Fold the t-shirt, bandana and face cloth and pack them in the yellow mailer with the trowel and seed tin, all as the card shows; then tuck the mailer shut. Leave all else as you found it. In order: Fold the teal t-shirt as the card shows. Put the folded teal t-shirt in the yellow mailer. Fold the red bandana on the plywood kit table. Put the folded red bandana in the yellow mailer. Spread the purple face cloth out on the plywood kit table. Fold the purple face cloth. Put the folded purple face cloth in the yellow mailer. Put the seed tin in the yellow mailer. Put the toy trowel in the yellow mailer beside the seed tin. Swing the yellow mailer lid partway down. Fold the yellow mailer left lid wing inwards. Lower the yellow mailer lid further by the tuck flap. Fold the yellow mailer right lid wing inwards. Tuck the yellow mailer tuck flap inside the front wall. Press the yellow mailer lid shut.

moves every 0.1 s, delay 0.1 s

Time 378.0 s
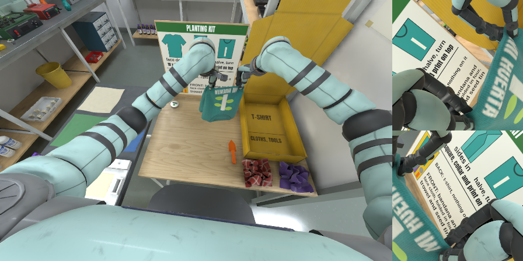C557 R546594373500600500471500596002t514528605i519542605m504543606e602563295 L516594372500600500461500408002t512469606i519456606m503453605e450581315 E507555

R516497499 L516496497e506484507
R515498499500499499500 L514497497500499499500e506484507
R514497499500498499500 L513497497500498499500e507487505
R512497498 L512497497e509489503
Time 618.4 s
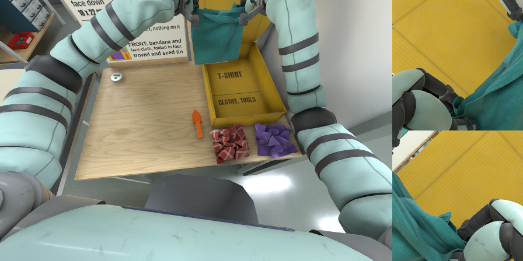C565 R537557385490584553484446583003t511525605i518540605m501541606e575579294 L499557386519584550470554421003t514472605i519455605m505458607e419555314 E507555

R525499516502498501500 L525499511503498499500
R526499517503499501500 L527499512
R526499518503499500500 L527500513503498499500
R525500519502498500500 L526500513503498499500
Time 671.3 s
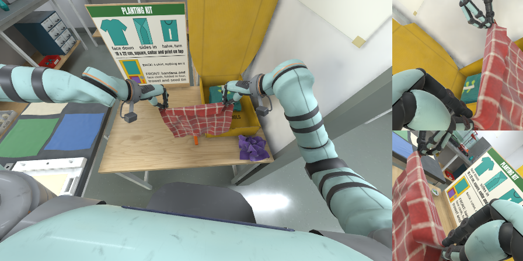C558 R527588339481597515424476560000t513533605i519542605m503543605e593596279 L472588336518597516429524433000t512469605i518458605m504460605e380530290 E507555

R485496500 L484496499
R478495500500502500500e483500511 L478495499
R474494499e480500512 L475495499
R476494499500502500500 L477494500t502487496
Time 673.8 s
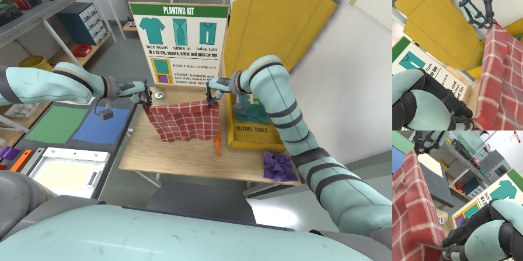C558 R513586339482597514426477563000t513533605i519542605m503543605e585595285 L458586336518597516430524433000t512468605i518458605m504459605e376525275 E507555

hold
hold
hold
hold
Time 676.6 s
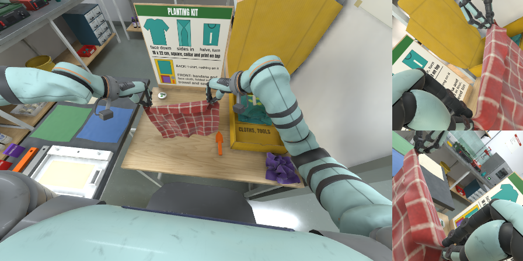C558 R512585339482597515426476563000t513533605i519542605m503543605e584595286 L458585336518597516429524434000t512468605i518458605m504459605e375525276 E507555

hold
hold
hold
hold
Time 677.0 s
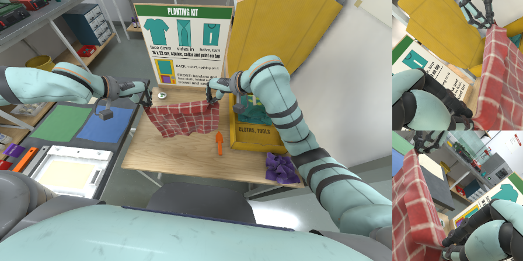C558 R512585339482597515426476563000t513533605i519542605m503543605e584595286 L458585336518597516429524434000t512468605i518458605m504459605e375525276 E507555

hold
hold
hold
R501499503500501500500 L500499504500501500500
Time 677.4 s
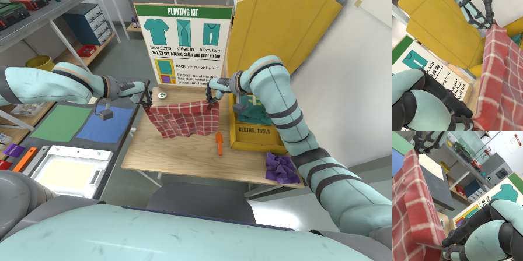C558 R512585339482597515426476563000t513533605i519542605m503543605e584595286 L458585336518597516429524434000t512468605i518458605m504459605e375525277 E507555

R501499507500502500500 L500499510
R501499511500503500500 L501499514500502500500
R501499514501503500500 L501499517500503500500
R501500517501504500500 L500500521501504500500
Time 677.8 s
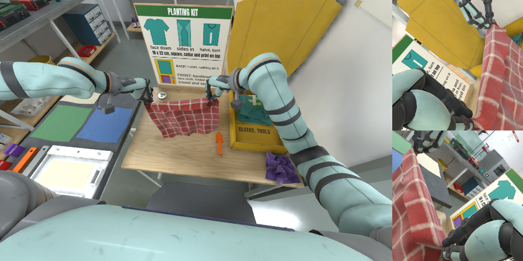C558 R513585343482597516428476566000t513533605i519542605m503543605e583594287 L458585341518597516428524435000t512468605i518458605m504459605e376525279 E507555

R501501518501505500500 L501500524501504501500
R502502520501505500500 L501501526501504501500
R502503521501505500500 L501502527500504500500
R502504521500505500500e490500504 L502503528
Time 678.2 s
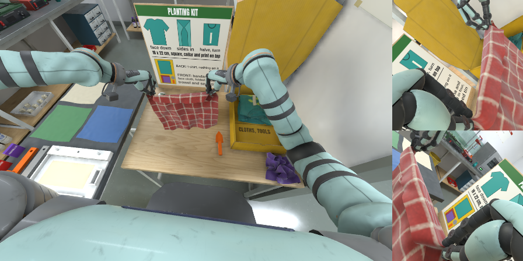C558 R513587353483597517433476570000t513533605i519542605m503543605e581593289 L458586353519597515424524440000t512468605i518458605m504459605e379526286 E507555

R502504520500504500500 L502504529501500500500
R503505519501504500500 L502506528501499501500
R503507518501504500500 L503507525501498501500
R503507516501504500500 L503507522
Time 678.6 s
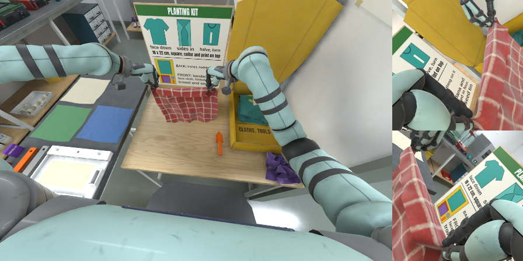C558 R513589361485597518437476574000t513533605i519542605m503543605e577592291 L459589364519597514423524441000t512468605i518458605m504459605e384530294 E507555

R502506514501503500500 L503507520501499500500
R502504511500502500500 L502506516
R502503508500502500500 L502504511500499500500
L502501505
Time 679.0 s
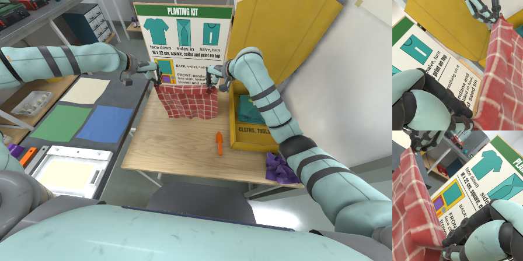C558 R514593368486597519441476577000t513533605i519542605m503543605e575591292 L459593374519597515424524439000t512468605i518458605m504459605e388535300 E507555

R501499499
hold
hold
R501499499 L501498499
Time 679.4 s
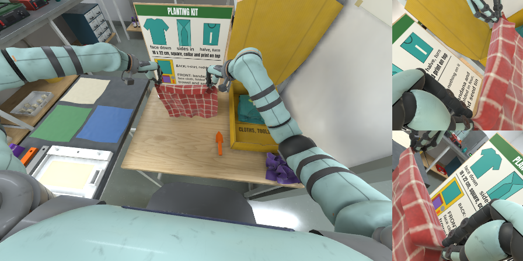C558 R514593369486597519441476577000t513533605i519542605m503543605e574591292 L460593375519597515424524439000t512468605i518458605m504459605e389536302 E507555

hold
hold
hold
hold
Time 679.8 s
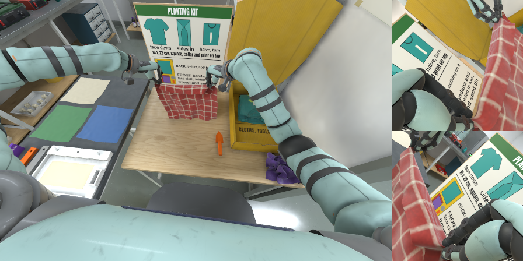C558 R514594369486597519441476577000t513533605i519542605m503543605e574591292 L460593376519597515424524439000t512468605i518458605m504459605e389536301 E507555

hold
hold
hold
hold
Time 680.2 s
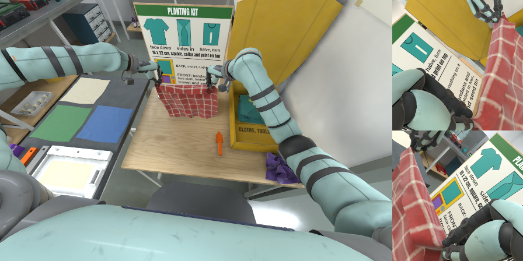C558 R514594369486597519441476577000t513533605i519542605m503543605e574591292 L460593376519597515424524439000t512468605i518458605m504459605e389536302 E507555

R501502498 L501502498
R501506496500499500500 L501506496500501501500e501501501
R501508495 L501509495e502501502
R501510494500498500500 L501510494500502501500
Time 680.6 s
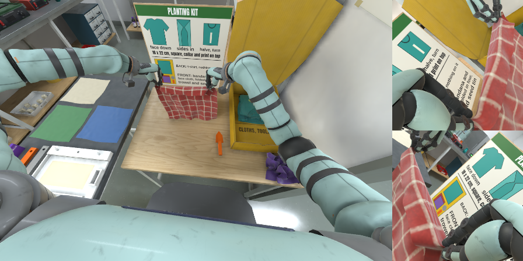C558 R514596368486597519441476577000t513533605i519542605m503543605e575592292 L460596375518597515424523440000t512468605i518458605m504459605e389537302 E507555

R500511492499498500500 L500511492
R500512491499499499500 L500511490499501501500
R499512488499499499500 L500511487499501501500
R499512484499499499500 L499511484499501501500
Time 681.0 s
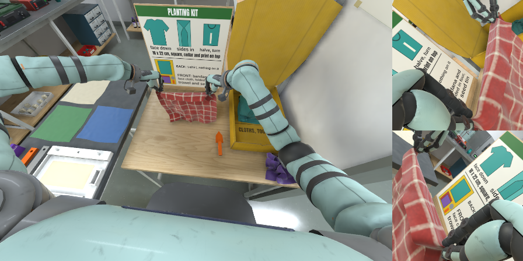C558 R514602365486597517439478576000t513533605i519542605m503543605e575595289 L459602372517598514422522441000t512468605i518458605m504459605e388538302 E507555

R498511481498500499500 L498512481499500502500
R497512479498500499500 L498512479499500502500
R498514479498500499500 L498513478498500502500
R498515479498500498500e498514487 L498514479498500502500
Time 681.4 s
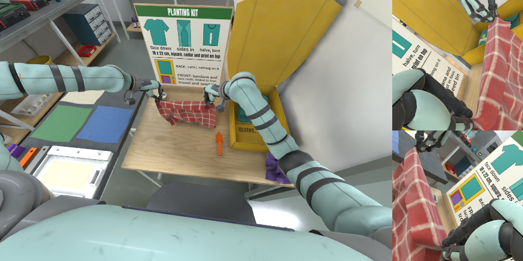C558 R512608357488598515438480576000t513533605i519542605m503543605e576600284 L458608364515598512422519441000t512468605i518458605m504459605e386538299 E507555

R497516479498500498500 L498515479499500502500e499497499
R497516479498500499500 L498517478498500502500
R498516479498500499500 L498516478498500502500
R498517478498500498500 L498516477499500502500
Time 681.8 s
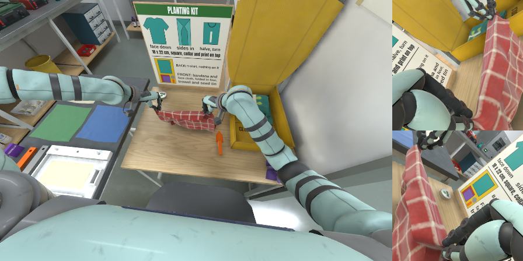C558 R511614349490599513438484577000t513533605i519542605m503543605e576605277 L457614356513599510421516440000t512468605i518458605m504459605e385536298 E507555

R497517477498500498500 L499517477499500502500
R497517477498500499500 L498517477498500502500
R497517478498500499500 L498517478498500502500
R497517479498500499500 L498517478499501502500
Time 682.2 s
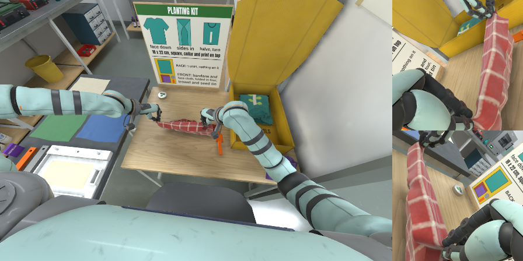C558 R509623338492599510438488577000t513533605i519542605m503543605e576610270 L455623345509599507421512440000t512468605i518458605m504459605e382543294 E507555

R498516479498500499500 L498516478499501502500
R498515479498500498500 L498515479499500502500
R498514479 L498514479
R498513480499499499500 L498513480499500501500
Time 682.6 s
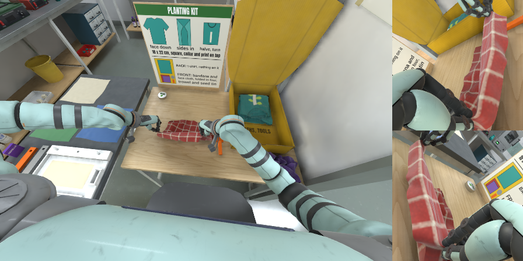C558 R508631329495600507437491578000t513533605i519542605m503543605e576614263 L454631336507600506420509440000t512468605i518458605m504459605e379549290 E507555

R498512481498499499500 L498512481499500502500
R498511482498500499500 L498510482499500502500
R498509484 L498508483
R498507485499500499500 L498507484499500501500
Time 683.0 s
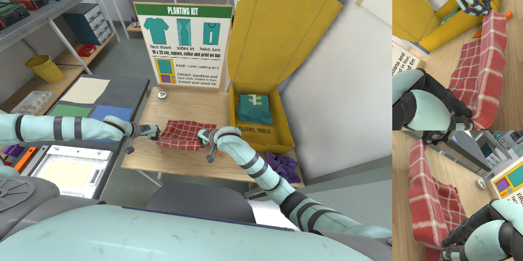C558 R507636322496600505437493577000t513533605i519542605m503543605e576617256 L453636329505600504420506440000t512468605i518458605m504459605e377554286 E507555

R499506485499500499500 L499506485
R499505487499500499500 L499505487499500501500
R499504489 L499504489499500501500
R500503491499500500500 L500503491499500501500
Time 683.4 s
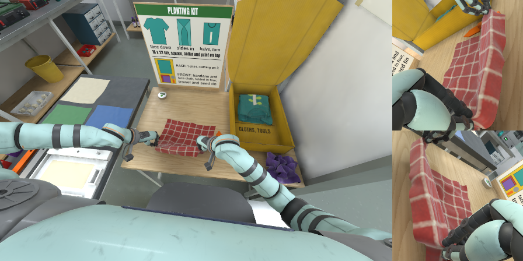C558 R505640316497600504437496577000t513533605i519542605m503543605e576618252 L451640322503600503420504440000t512468605i518458605m504459605e375557283 E507555

R501501495 L500501495
hold
R501499499
L501498499
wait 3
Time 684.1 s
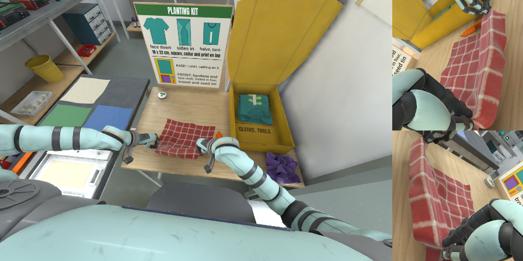C558 R505641314497600503437496577000t513533605i519542605m503543605e576619250 L451641320503600502420503440000t512468605i518458605m504459605e375557282 E507555

R501499500 L500499500
hold
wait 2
R502497501500499500500 L502496502500501500500
R503496504500498500500 L502494505500502500500
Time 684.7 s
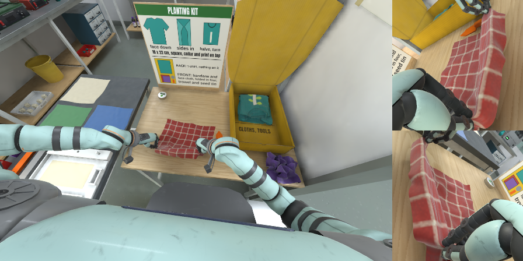C558 R505641314497600503437496577000t513533605i519542605m503543605e576619250 L451641321503600502420503440000t512468605i518458605m504459605e375557282 E507555

R503496506500497500500 L503493508500503500500
R504496507501496500500 L503493509500503500500
R504496508501496500500 L503493511501503500500
R504496509500496500500 L504492512501504500500
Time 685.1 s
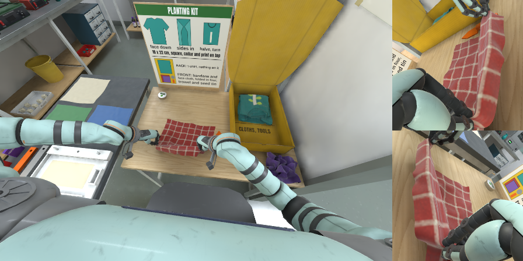C558 R506640317497600503433496575000t513534605i519542605m503543605e578617254 L452639324503600502418504443000t512468605i518458605m504459605e376554285 E507555

R505496510500495501500 L504493512500505500500
R505496512501494501500 L505494513500505500500
R505497513501494501500 L505494516500505500500
R506498513501494500500 L505495517500506499500
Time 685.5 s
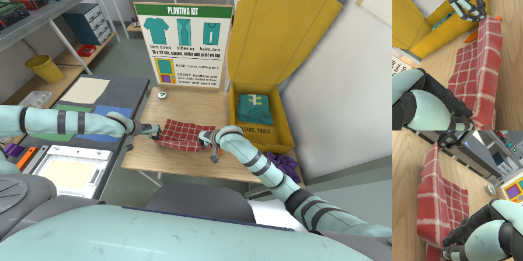C558 R508639322496600503428495569000t513534605i519542605m503543605e580615259 L454636330503600502414504449000t512468605i518458605m504459605e380550291 E507555

R506499514501494500500 L506497517501506499500
R505501515501494500500 L507499517501506500500e527479529
R505502516501494499500 L506502518501506501500e539469536
R506504516501494499500 L505504520502506501500e548470538
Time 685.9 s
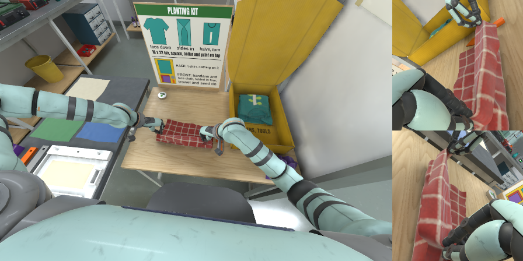C558 R509639328496600504423494563000t513534605i519542605m503543605e583611265 L456636337505600502410506456000t512468605i518458605m504459605e388542302 E507555

R506507516502494499500 L504506520502506502500e546480531
R505506516502494499500 L504506520502506502500e539492523
R505507515502493499500 L504508518502507501500e531502517
R504508514502493499500 L504510516501507501500e525509513
